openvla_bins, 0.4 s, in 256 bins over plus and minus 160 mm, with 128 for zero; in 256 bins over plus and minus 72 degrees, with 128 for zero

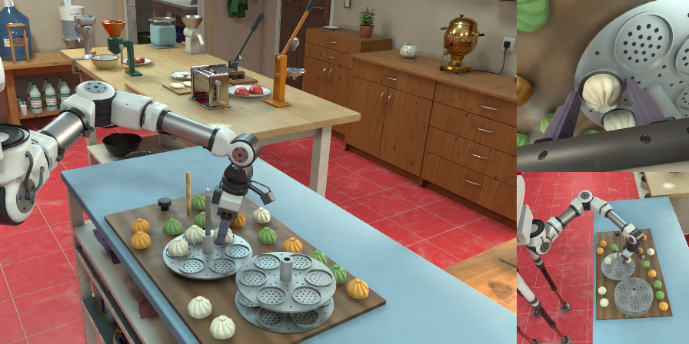R -86 148 1282, -24 88 40, -11 39 -92, 60. Base. Camera 706, 4 -92 -40

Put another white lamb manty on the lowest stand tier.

142 96 135 128 128 128 139 128 128 128
